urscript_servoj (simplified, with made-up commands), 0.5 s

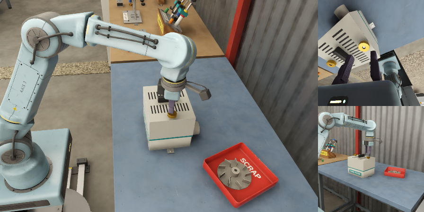R joints -17 25 -34 78 -15 97 152, 573 -49 201, 0 0 -100, -31 -95 -1, 42. Torso joints 393. Base. Camera 437 -581 715, 13 72 -68, 99 -15 3
servoj([-0.2947, 0.4360, -0.6006, 1.3697, -0.2632, 1.6888, 2.6470])
rq_move(106)
set_torso([0.393])
set_base([0.000, 0.000, 0.0000])

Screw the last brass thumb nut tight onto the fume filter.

servoj([-0.2752, 0.2300, -0.4723, 1.4810, -0.4278, 1.7498, 2.0330])
rq_move(0)
